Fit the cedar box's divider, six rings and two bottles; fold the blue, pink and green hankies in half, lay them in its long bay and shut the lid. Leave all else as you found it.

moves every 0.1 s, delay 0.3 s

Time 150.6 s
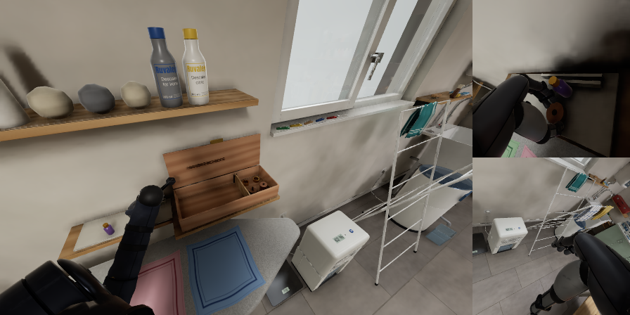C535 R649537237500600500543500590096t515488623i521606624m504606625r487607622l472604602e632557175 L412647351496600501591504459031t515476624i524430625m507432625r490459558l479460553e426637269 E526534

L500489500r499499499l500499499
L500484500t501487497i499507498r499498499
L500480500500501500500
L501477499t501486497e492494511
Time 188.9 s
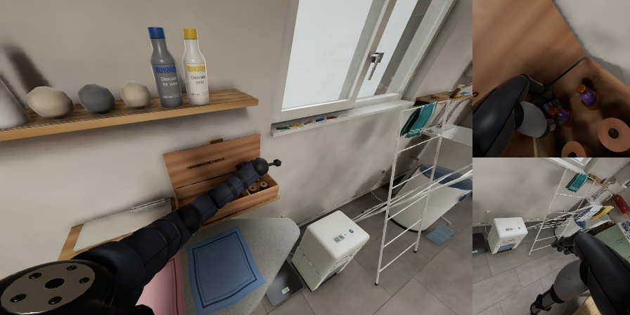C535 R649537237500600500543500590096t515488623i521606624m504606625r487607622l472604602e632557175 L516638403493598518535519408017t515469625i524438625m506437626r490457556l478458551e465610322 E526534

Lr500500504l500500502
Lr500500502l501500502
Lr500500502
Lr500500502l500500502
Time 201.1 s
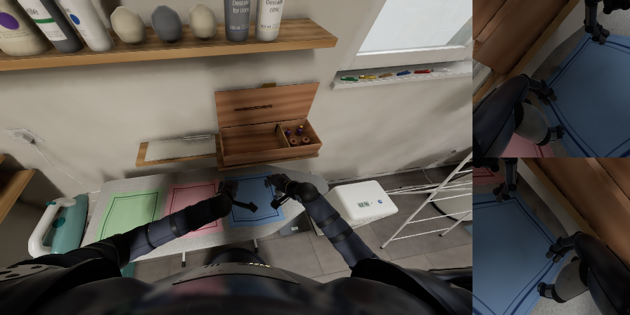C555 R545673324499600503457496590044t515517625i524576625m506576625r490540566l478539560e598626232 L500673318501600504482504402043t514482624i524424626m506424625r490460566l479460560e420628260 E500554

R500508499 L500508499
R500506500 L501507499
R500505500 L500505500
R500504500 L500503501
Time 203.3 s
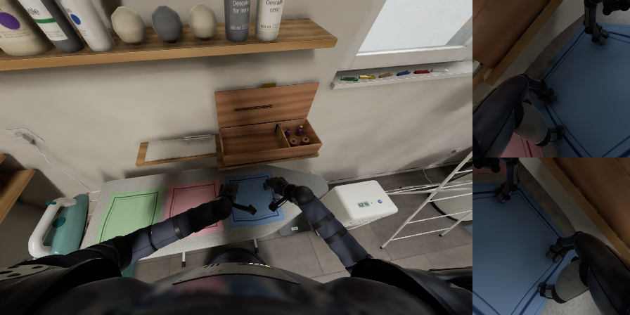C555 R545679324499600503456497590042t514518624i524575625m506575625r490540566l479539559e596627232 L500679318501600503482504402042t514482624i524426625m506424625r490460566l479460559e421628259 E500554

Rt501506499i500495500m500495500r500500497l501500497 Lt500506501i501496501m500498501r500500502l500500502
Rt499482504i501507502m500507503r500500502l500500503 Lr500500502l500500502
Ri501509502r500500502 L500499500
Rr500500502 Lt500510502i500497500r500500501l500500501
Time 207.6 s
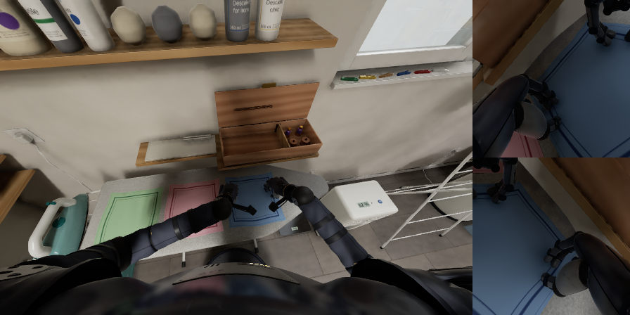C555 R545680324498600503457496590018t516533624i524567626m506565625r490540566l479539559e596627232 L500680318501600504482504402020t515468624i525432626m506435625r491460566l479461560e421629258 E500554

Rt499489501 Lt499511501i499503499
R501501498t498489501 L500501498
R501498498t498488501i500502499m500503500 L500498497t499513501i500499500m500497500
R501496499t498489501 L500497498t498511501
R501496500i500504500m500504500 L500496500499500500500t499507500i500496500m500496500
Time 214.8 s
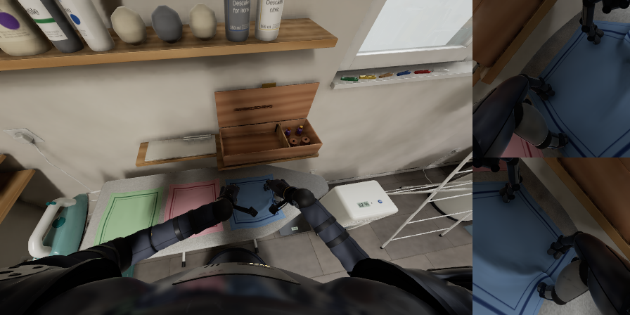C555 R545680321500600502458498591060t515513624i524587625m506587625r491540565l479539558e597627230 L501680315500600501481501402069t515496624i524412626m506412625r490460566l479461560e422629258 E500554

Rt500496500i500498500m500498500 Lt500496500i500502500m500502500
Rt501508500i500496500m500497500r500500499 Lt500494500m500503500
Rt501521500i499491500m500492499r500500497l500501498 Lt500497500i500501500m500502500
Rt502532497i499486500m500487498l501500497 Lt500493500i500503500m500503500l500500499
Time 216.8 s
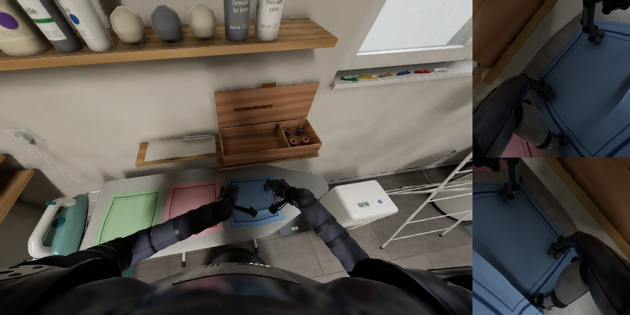C555 R545680321500600502458498591067t515503624i524584625m507584625r490540566l479539559e596627230 L501679315500600502481502402066t515496624i524416625m506416625r490460566l479461559e421629257 E500554

Rl501500497 L499501502500501500500t500495500i500505500m500505500
Rt501513498i500492499m500492499r500500497 L499501502i500505500m500505500
R500501501501500501500t500507499i500493500m500493500r500500497l501501498 Lt500495500i500505500m500505500
Rt499500501i501498501m500498502r500500504l500500503 Lt500495500i500505500m500505500
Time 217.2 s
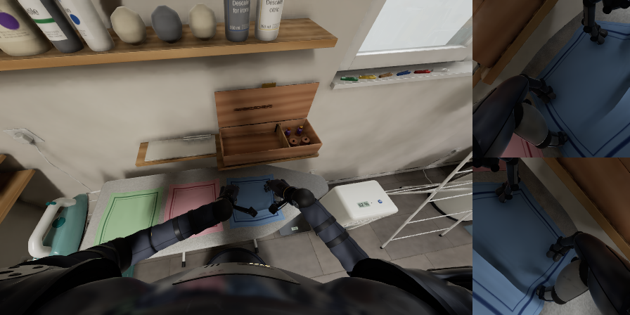C555 R545680321500600502459498591040t515520624i523575625m506575624r490540563l479539557e596627230 L501680316500600502480502402057t515492624i524421625m506420625r490460566l479461559e421629258 E500554

R501500500500500500500t499499501i501498501m500498502 Li500505500m500505500
Rt499501501i501497501m500497501 Lt500495500i500505500m500505500
R500501500t500503500i500495500m500495500 Lt500494500i500505500m500505500
Ri500494500m500495500 Li500505500m500505500
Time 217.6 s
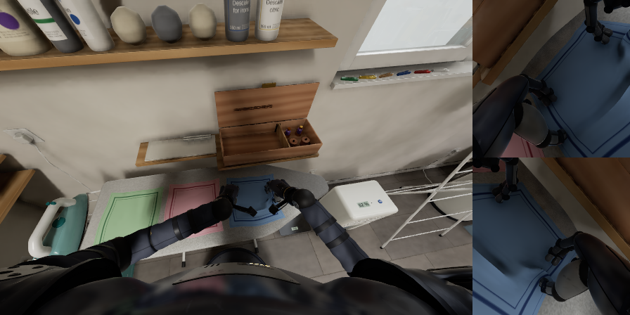C555 R545680321499600502459497591030t515525624i524570625m507570625r490540565l479539559e596627229 L501680316500600502480502402047t515489624i524427625m506427625r490460566l479461559e421629258 E500554

Rt500504500i500494500m500495500 Lt500494500i500505500m500505500
Ri500494500m500495500 Lt500494500i500505500m500505500
Rt500504500i500494500m500495500 Lt500493500i500505500m500505500
Rt500505500i500494500m500495500 Lt500493500i500505500m500505500
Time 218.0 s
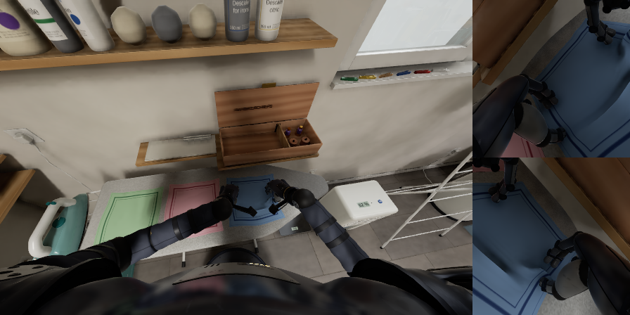C555 R545680321499600502459498591022t515526624i524563626m506564625r490540566l479539559e596627230 L500680316500600502480502402038t515486625i524433625m506433625r490460566l479461559e421629258 E500554

Rt500506500i500494500m500495500 Lt500493500i500505500m500505500
Rt500506500i500494500m500495500 Lt500492500i500506500m500505500
Rt500507500i500493500m500495500 Lt500492500i500506500m500505500
Rt500508500i500493499m500495500 Lt501491500i500506500m500505500
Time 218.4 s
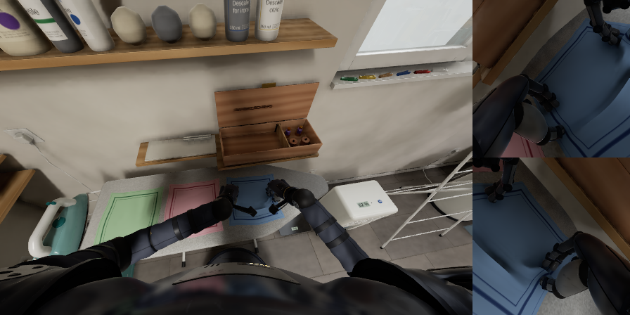C555 R545679321499600502459498591014t515528625i524557626m506558625r490540566l479539559e596627230 L501680316500600502480502402028t515482625i524439626m506439625r490460566l479461559e421629258 E500554

Rt500508499i499494498m500494500 Lt501491500i500506500m500505500
Rt500509499m500494500 Lt501490499i500506499m500506499
Rt500506498i499500500m500499499 Lt500490499i499507499m500506500
Rt501511497i499497499m499497498r500500499l500500499 Lt500491499m500505500
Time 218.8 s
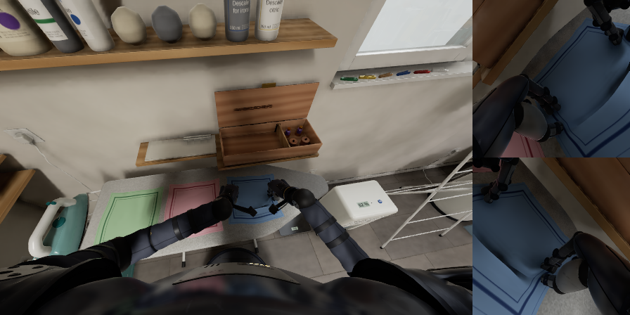C555 R545679321499600502459498591000t515534626i524548625m507551626r490540566l479539559e596627230 L501679316500600502480502402013t515474625i524447626m506446626r490460566l479461559e421629258 E500554

Rt501515495i498494498m499495497r500500497l500500497 Lt500493499m500504500
Rl501500497 Lt500493500
Rt501514496i498495498r500500497 Lt500493500
Rr500500497l501501498 Lt500492500
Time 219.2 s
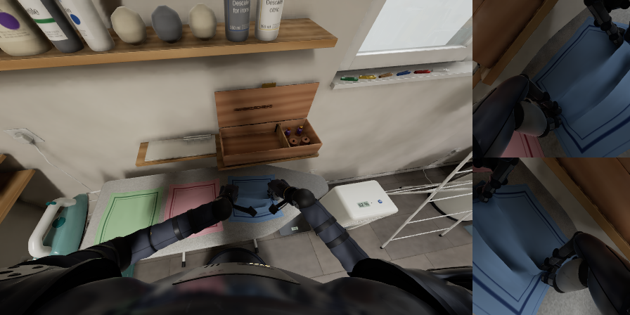C555 R545679321499600502459498591000t515535625i524549625m506550625r490540566l479539559e596627230 L501679316500600502480502402000t515466625i523454624m506452626r490460566l479461559e421629258 E500554

Rr500500497l500500498 Lt500490499
Rt501514496r500500497l500500498 Lt500489498
Rr500500497l500500498 Lt501491497i500501500m500502499
Rm500496498r500501498l500501498 Lt501488495i499504498m499505497r500500498l500499498
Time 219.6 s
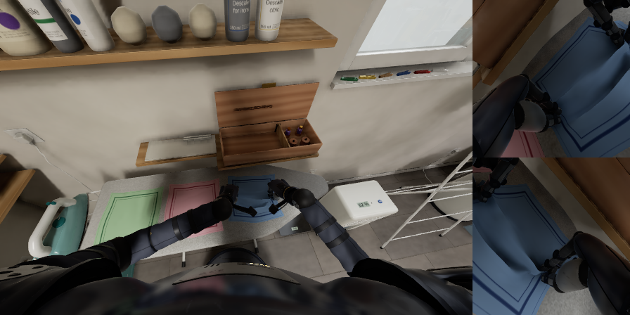C555 R545679321499600502459498591000t515535625i524548625m506550625r490540561l479540555e596627230 L501679316500600502480502402000t514463626i523454624m506453626r490460566l479461559e421629258 E500554

Rr500501498 Lt501488496r500500497l501500497
Rl500501499 Lr500500497l501500497
Rm499496498r500501499 Li498504499r500500497l501499498
Rt501513497i499497499 L500500500r500500497l500500498
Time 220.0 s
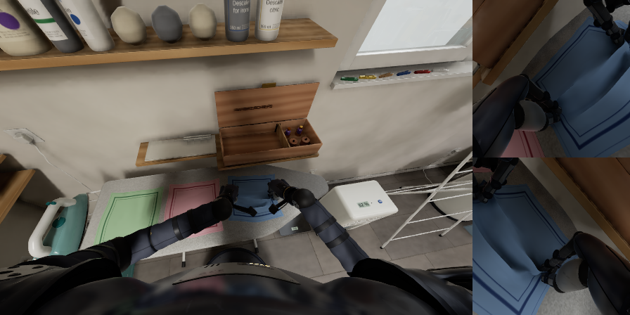C555 R545679321499600502459498591000t515535625i523547625m507550626r490541558l479540553e596627229 L501679316500600502480502402000t515460625i524453624m506453625r490460564l479461557e421629258 E500554

R501501499501500500500t501509498i500501500m499500499r500500502l500500502 L500498500r500500497l500500498
R501501498502500501500t501504499i501509502m500505500r500499506l501498505 L501494501l500500498
Rt500499499i500511501m500509500r500499505l500499504 L501491500r500499498l500499498
R501501499t500501499i500510500m500506500 L500490500t501491497i499504499m500504498
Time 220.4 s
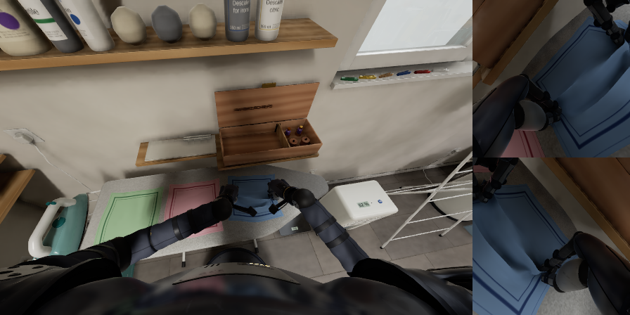C555 R545679321499600502459498591000t515535626i524548625m507550626r490541558l478541552e596627229 L500679316500600502480502402000t515459625i524452625m506453625r490460561l479460555e421629258 E500554

R501501499t500495499i500508498m500508500r500500502l500500502 L500490500t501495498i500499500m500499499r500500502l501500502
Rt500496499i500505499m500503500 L500491501t500500499i501495501m500494500r500500504l500501504
R500501499t500491499i500506500m500506500r500500502 L500493501t500506499i500488501m500487501l500501503
R501500498t501490500i500506501m500505500r500500502l500500501 L500496501t500502499i500492500m500493500r500500502
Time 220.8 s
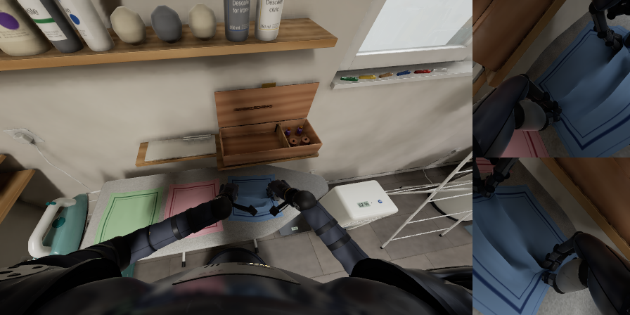C555 R546679320498600504459496591008t515536624i524559625m506559625r490540563l478540557e597626228 L500675316500600502480502402000t515460625i524453625m506452625r490459559l479460553e421628258 E500554

R501500498t501490500i500506500m500506500l500500501 L500498502t500508500i500489500m500491500r500500502l500500502
Rt500491500i500506500m500506500 L501499503499501500500t500504500i500494500m500497499
R500500499t500495501 L501500504t500507500i500492500m500493500r500500502
R501500498t500494501i500505500m500505500 L500501505t500505500r500500502l500500502
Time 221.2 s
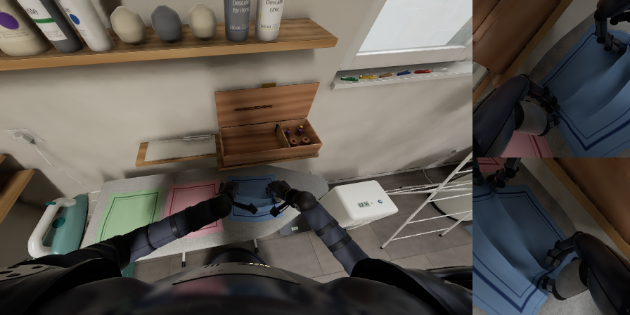C555 R546680320498600504459496591025t515526624i524566625m506566625r490540566l478539559e597626227 L501673317500600502480502402007t515464624i524443625m506442625r490460563l479461557e421628259 E500554

L500500505500501500500t500506500i500494500m500494500
R501501498t500493500i500505500m500505500 L501500505t500505500i500495500m500495500
R500501498t500493500 L501500505500501500500t500505500i500495500m500495500
R500501498t500491500i500505500m500505500 L501500504499501500500t500505500i500495500m500495500
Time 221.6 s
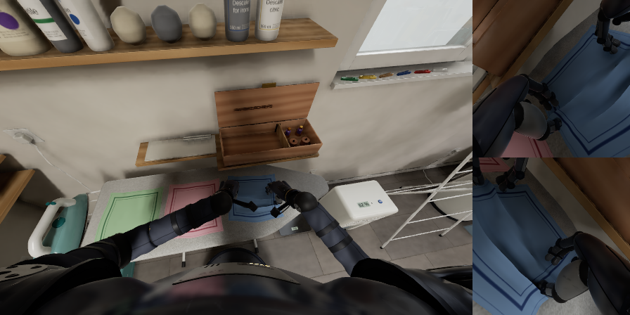C555 R546679319498600504459496591037t515520624i524572625m506572625r490540566l478539559e598626226 L501673318500600501478501402022t515471624i524435625m506434625r490460566l478461559e421628260 E500554

R501501498t500492500 L500500504t500505500i500496500m500496500
L500500503t500506500i500495500m500495500
L500500502500501500500i500496500
Rt500497501 Lt501505500i500495500m500495500
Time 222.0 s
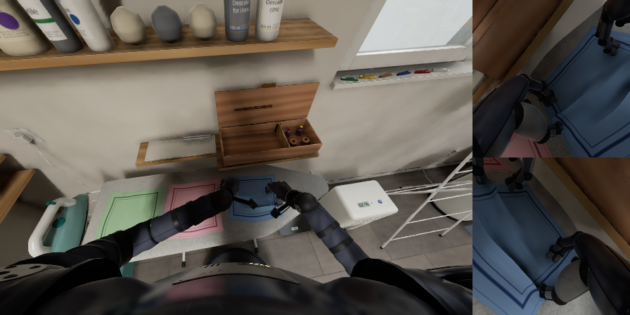C555 R546679318498600504459496591048t515514624i524577625m506578625r490540566l478539559e598626226 L501673320500600500477500403034t514477624i524428625m506428625r490460566l478461560e422627262 E500554

hold
Rt500498501
Rt500499500
Lt500501500
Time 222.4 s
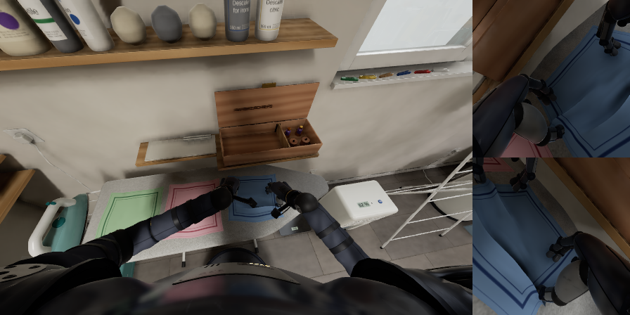C555 R546679318498600504459496591050t515513624i524578625m506578625r490540566l478539559e598626226 L501673321500600500476500403046t515483624i524423625m506422625r490460566l478461560e422627262 E500554

R500499500
R500498500500500500500t500499500
R500496500499500499500t500501500
R500495500t500502500
R500497501499500500500t500503500
Rt500502500
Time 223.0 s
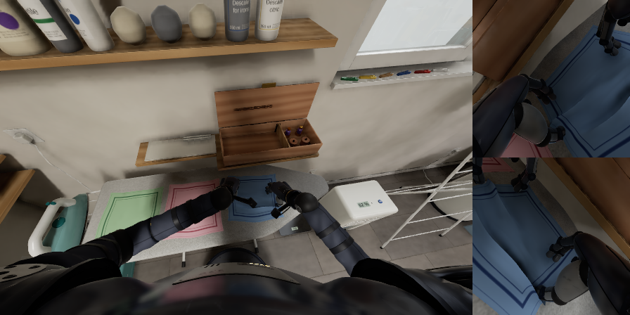C555 R546679318499600503459497591051t515513624i524578625m506578625r490540566l478539559e598626226 L501673321500600500476500403048t515484624i524422625m506422625r490460566l478461560e421627262 E500554

R500500500
hold
R499500501500502500500 L500501500
R499500505499505499500 L501506500500501500500
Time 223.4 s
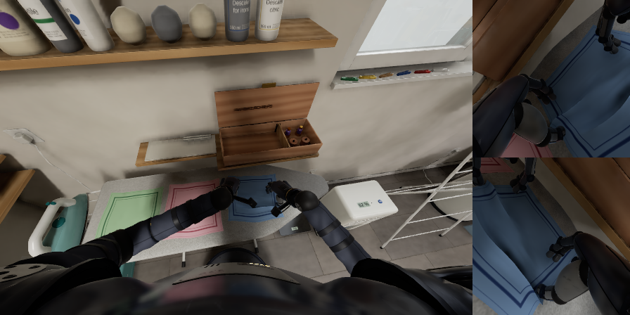C555 R547678318499600502459498591048t515515624i524578625m506578625r490540566l478539559e598626227 L501673321500600500476500403048t515484624i524422625m506422625r490460566l478461560e421627262 E500554

R500501507499506499500 L501510500500502500500
R500501505499504500500 L500511500
R500502502 L500510500
R500503500 L501508500
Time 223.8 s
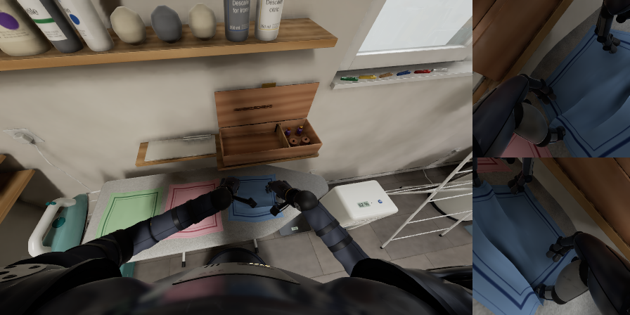C555 R546678320500600501463499593048t515515624i524578625m506578625r490540566l478539559e595627228 L501675321500600500475500403048t515484624i524422625m506422625r490460566l478461560e422627262 E500554

R500504499 L500507499e499499501
R500504499 L500505499
R500503500 L500503500
L500502500
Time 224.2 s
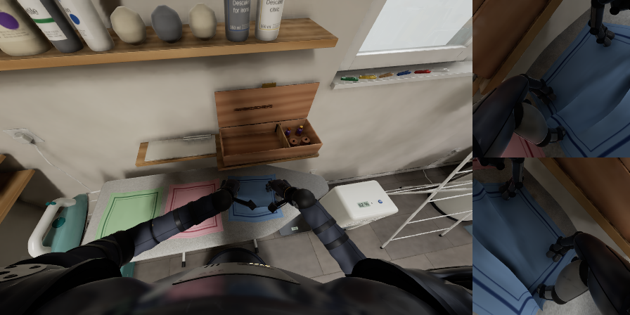C555 R546679320499600500465499594048t515515624i524578625m506578625r490540566l478539559e594628228 L501679321500600500475500403048t515484624i524422625m506422625r490460566l478461560e422628262 E500554

hold
Li500499500
Rt500505500i500495500m500495500 Lt500495500i500505500m500505500
hold
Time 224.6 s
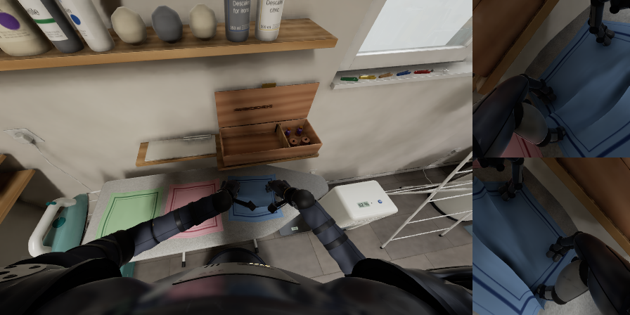C555 R547680320500600500465499594048t515515624i524578625m506578625r490540566l478539559e594628228 L502680321500600500475500403048t515485624i524422625m506422625r490460566l478461560e422628262 E500554

Ri500495500m500495500
Rt500505500i500495500m500495500 Lt500496500i500505500m500505500
Rt500505500m500495500 Lt500496500i500505500m500505500
Rt500505500i500496500m500495500 Lt500496500i500505500m500505500
Rt500506500i500496500m500495500 Lt500496500i500506500m500505500
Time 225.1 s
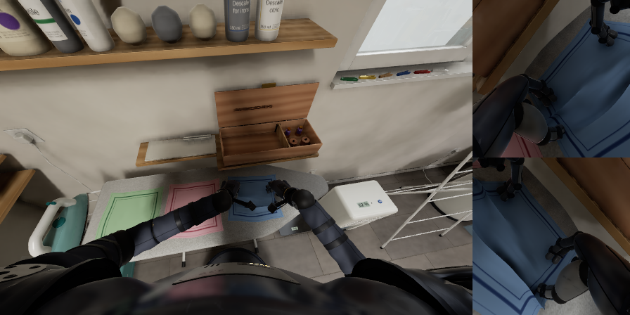C555 R547680320500600500465500594041t515516625i524573625m506573625r490540566l478539559e594628228 L502680321500600500475500403040t515482624i524426625m506427625r490460566l478461560e422628262 E500554

Rt500506500i500496500m500495500 L499502500t500495500i500506500m500505500
Rt500507500i500495500m500495500 Lt500495500i500506500m500505500
Rt500508499i500495500m500495500 Lt500495500i500507499m500505500
Rt501504499i500495500m500495500 Lt500495500i500508499m500505500
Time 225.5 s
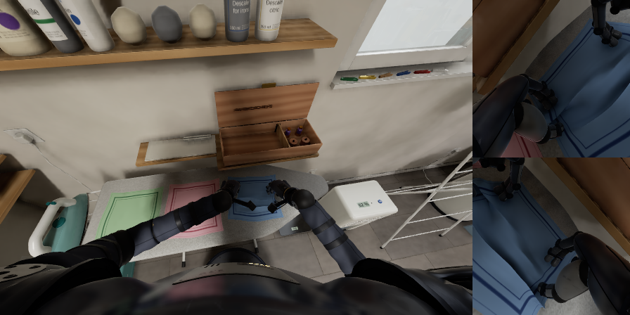C555 R547680320500600500465500594033t515518625i524566625m506566625r490540566l478539559e594628228 L502680321500600501475501403029t515477624i524431626m506434625r490460566l478461560e422628262 E500554

Ri500495500m500494500 Lt500495500i500507500m500505500
Ri500495500m500494500 Lt500495500i500505500m500505500
Ri500495500m500494500 Lt500494500i499506500m500505500
Ri500495500m500494500 Lt500494500i499507500m500505500
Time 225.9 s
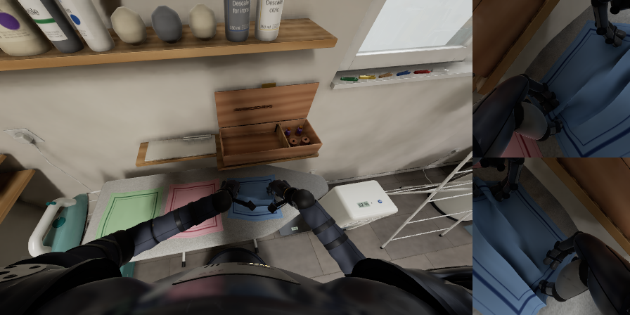C555 R547680320500600500465500594024t515522624i524561625m506561626r490540566l478539559e594628228 L502680321500600500475500403019t515472625i524438625m506440625r490460566l478461560e422628262 E500554

Ri500495500m500494499 Lt500493500i499507500m500505500
Ri500495500m500494499 Lt500493499i500508499m500506500
Ri500494499m500494499 Lt500493500m500505500
Ri500494499m500495500 Lt500493500i500502499m500506500
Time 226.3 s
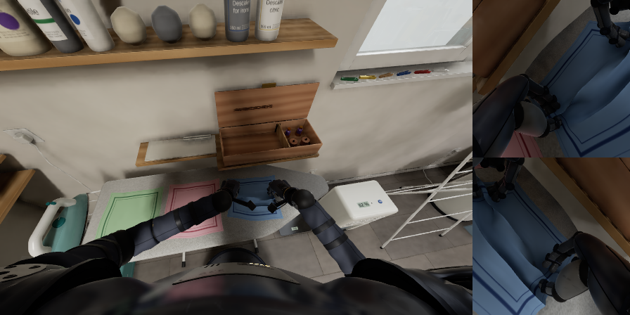C555 R546680321499600501465499594016t515523624i524554626m507553626r490540566l478539559e594628228 L502679321500600501475501403006t515466625i524443627m506447626r490460566l478461560e422627262 E500554

Rt500505500i499498500m499499500 Lt500494499m500505499
Rt500510499i499497499m499497498r500500498l501500498 Lt500492497i499506498m500505497l501500499
Rt500511499i499497499m499497498r500500497 Lt500488496i498509498m499506497r500500497l501500497
Rt500509499i499497499m500496499l501500497 Lm499506497
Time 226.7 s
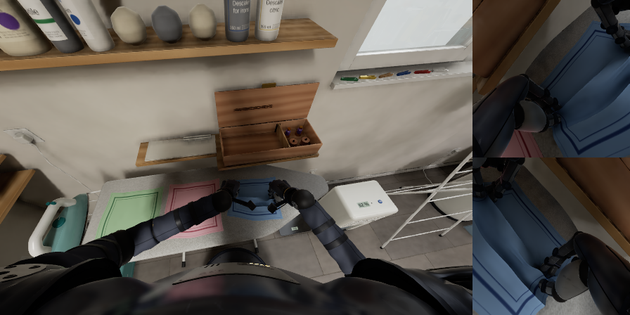C555 R546680321499600501465499594010t515524624i524549625m507549625r490540566l478539559e594628228 L502679321500600501475501403000t515463626i525446626m507450627r490460566l478461560e422627262 E500554

Rt500507499m500496499r500500497 Lr500500497l500500497
Rt500507498i500498499r500500497l500500498 Lr500500497l500500498
Ri500497499m499496499l500500498 Ll500500498
Rt500507499r499500497l500500498 Lr499500497l500499498
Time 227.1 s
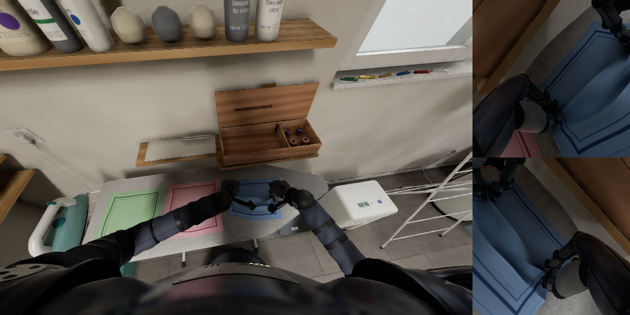C555 R546680320499600500465499594002t515530624i523546624m506547625r491540563l479539556e594628228 L502679321500600501475501403000t515463625i524450626m506450626r491460563l479461557e422627262 E500554

Rt500507499l500501498 Ll500499498
Rt500508499r500501498 Lr500499498l500499498
Rt500508498m500497498l500501499
Rr500501499l500501499 Lr500499499
Rr499501499 Lr500499499
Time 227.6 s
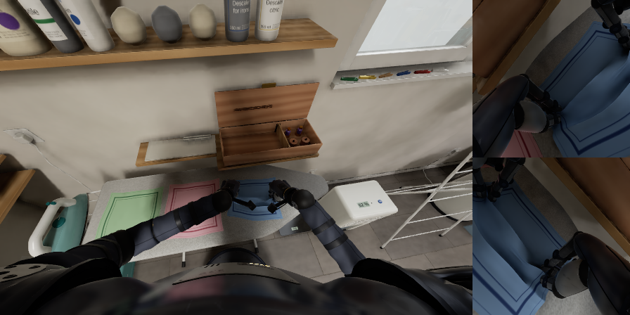C555 R546680320499600501465499594001t516530624i524546624m506546625r490541559l479541553e594628228 L502679321501600500475501403000t515463626i524450626m506450626r490459559l478459553e422627262 E500554

hold
Rr500501499
R500501500
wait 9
R501499500t500509498m500496498 L499500499t501487496i498506498m499507497r499499499
R501496500t500511497i498496498r500501499 L499497499t501486495i498507497m499507496l500499499
R500492501l500500499 L499493500
R500489501m499496498 L499490500t501486495r500499499
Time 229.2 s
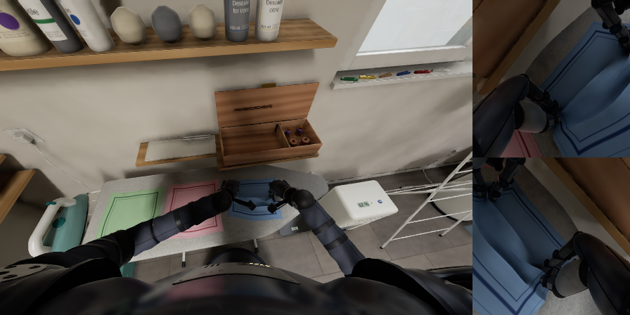C555 R546680320500600500465499594001t516531624i524546624m506546625r490542557l478541552e594628228 L502679321500600500475500403000t515463626i524450626m506450626r490458558l478459553e422627262 E500554

R500486501501500500500 L500487499501500500500l500500499
R501484501502501500500 L501484499501501499500
R501481500 L501481499502501499500
R501479501502501501500 L501479499502501500500
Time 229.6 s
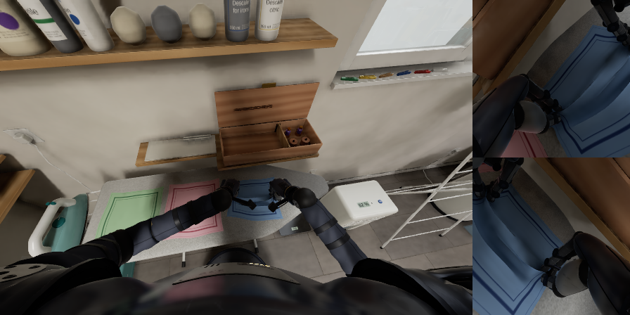C555 R547675320500600501465499594000t515533624i523546624m506544624r490543556l478541551e595627228 L501675321500600501475501403000t516462625i525450625m506451626r490457556l478458551e421627262 E500554

R501478502503500501500 L502477499502501500500
R502478503503499501500 L503477500503501499500
R503477504503499502500 L503477500504499499500e499498505
R503477506503498502500 L503478500504498499500
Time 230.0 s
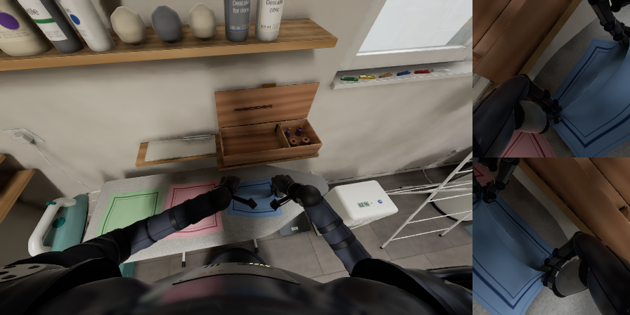C555 R547667321499600504466496594000t515533624i523547624m506544624r490543556l478541551e596627228 L502668320501600503473503404000t516462625i525450625m506451626r490457556l478458551e420627263 E500554

R503478507503497501500 L503478500504498499500
R503479507504496501500 L503478501504497499500
R503481506504497502500 L504480502503496499500
R503483506503497502500 L503483502503497499500
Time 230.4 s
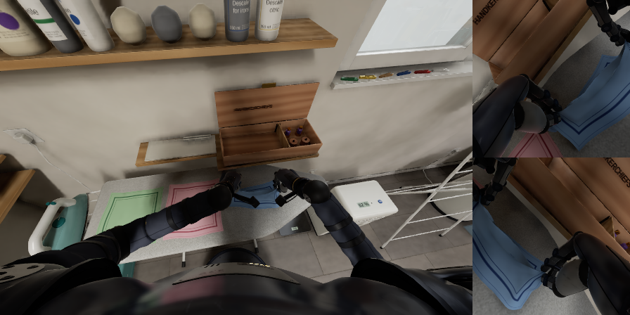C555 R548657323496600509464491593000t515533624i523547624m506544624r490543556l478541551e599625229 L503657321502600509475509404000t516462625i525450625m506451626r490457556l478458551e420626265 E500554

R502485505503497501500 L503486501503498500500
R502487504502498501500 L502488500503498500500
R502490503502499501500 L502490500502498500500
R501492503502499501500 L501492500501498500500
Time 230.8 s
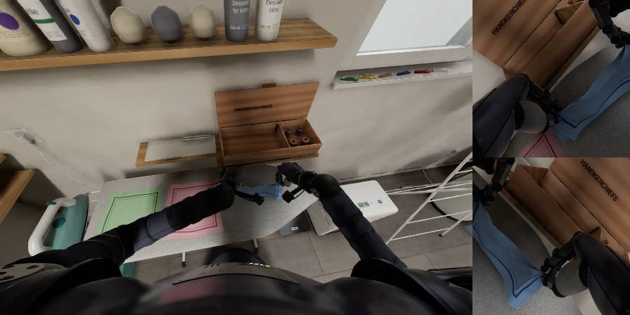C555 R549648326494599514459484590000t515533624i523547624m506544624r490543556l478541551e604622232 L505649322503599515480515403000t516462625i525450625m506451626r490457556l478458551e424627266 E500554

hold
hold
R500500500
L500500500
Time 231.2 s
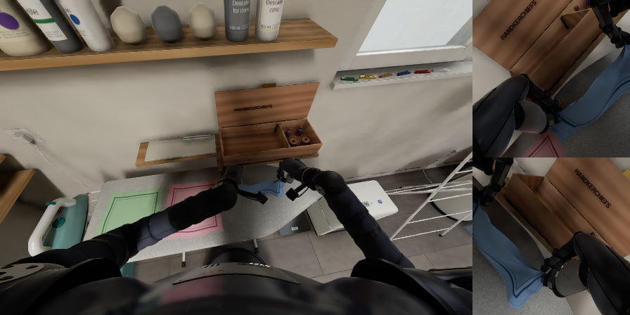C555 R550645328492598516458482589000t515533624i523547624m506544624r490543556l478541551e606621233 L505645322503599517482517403000t516462625i525450625m506451626r490457556l478458551e426627266 E500554

hold
hold
hold
hold
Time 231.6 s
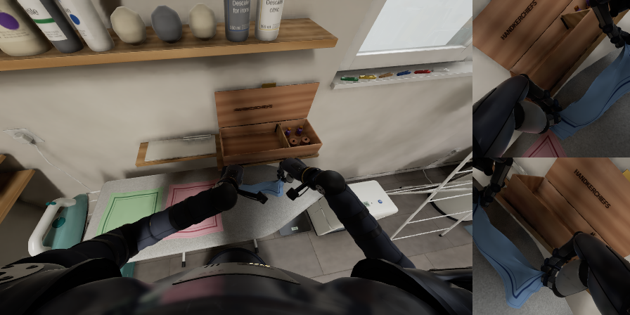C555 R550645328492598516458482589000t515533624i523547624m506544624r490543556l478541551e606621233 L505645322503599517482517403000t516462625i525450625m506451626r490457556l478458551e426627266 E500554

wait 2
R500497501 L500497501501500499500
R500494502501500500500 L500494503502500499500
R500491504502499501500 L500491504502500500500
R501489506502499501500 L500489505502500500500
R501486508503500501500 L501486506503500499500e501497509
R501483508503500502500 L501483508504500499500e501496510
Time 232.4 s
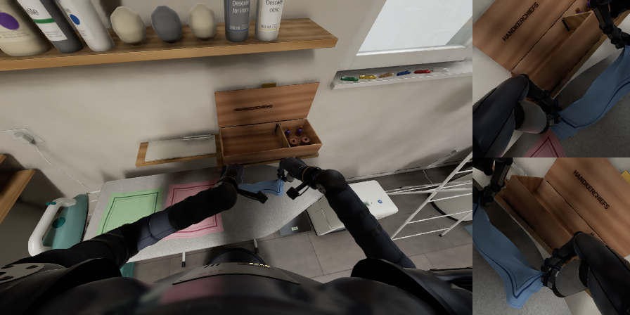C555 R550643328492598517458481589000t515533624i523547624m506544624r490543556l478541551e607621234 L505643323504598518482519403000t516462625i525450625m506451626r490457556l478458551e426627267 E500554

R500479510504500502500 L500480510504499500500e503496510
R501477511505500502500 L500477511505499499500e504496510
R501476512505499503500 L500475511506500499500e503496511
R501474513505499503500 L500474512506500499500e504495513
